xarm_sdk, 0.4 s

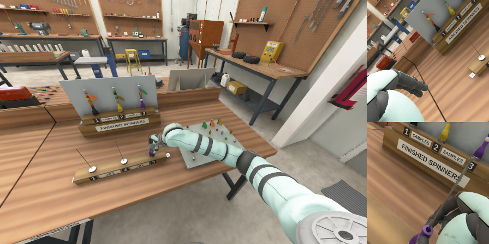R 545 -32 63, -5 39 -92, 99 14 0, 4, tips 15 26 90, 16 47 92, 5 38 53. L 308 402 318, 0 0 -100, -100 0 0, 81, tips 13 10 103, 18 -89 104, 3 -90 105. Base. Head -20 32. Camera 153 -29 549, 71 -29 -63, -34 -94 5
right.set_servo_cartesian([545.1, -32.0, 63.3, 179.9, -23.1, 98.1])
right.set_gripper_position(37)
right.move_thumb(14.9, 26.5, 90.2)
right.move_index(15.6, 47.5, 91.6)
right.move_middle(5.4, 37.8, 53.2)
left.set_servo_cartesian([307.6, 401.6, 317.8, 179.9, -0.1, -90.1])
left.set_gripper_position(850)
left.move_thumb(12.7, 10.3, 103.3)
left.move_index(17.8, -89.0, 104.3)
left.move_middle(3.5, -89.5, 105.3)
base.move(0.0, 0.0, 0.0)
head.move(-20.2, 31.6)

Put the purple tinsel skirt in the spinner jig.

right.set_servo_cartesian([545.7, -32.2, 65.0, 180.0, -23.1, 98.0])
right.set_gripper_position(35)
right.move_thumb(14.9, 26.0, 89.7)
right.move_middle(5.4, 37.3, 53.9)
left.set_servo_cartesian([307.6, 401.5, 317.8, 179.9, -0.1, -90.1])
base.move(-0.1, 0.0, 0.0)
